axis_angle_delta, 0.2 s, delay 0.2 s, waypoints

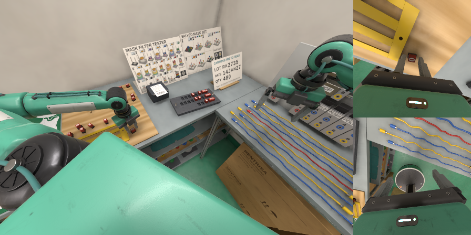R 560 -141 232, 0 0 -100, 0 -100 0, 110. L 307 415 42, -1 0 -100, 97 -25 -1, 35. Base. Head 29 51. Camera 120 39 564, 55 31 -78, 49 -87 0

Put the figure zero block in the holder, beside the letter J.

right position: 0.0 -0.1 0.0; rotation: 0.71 -0.70 -0.02 0.1
left position: 0.0 0.0 -0.4; rotation: 0.22 -0.50 0.84 0.5
base: 0.0 0.0 0.0
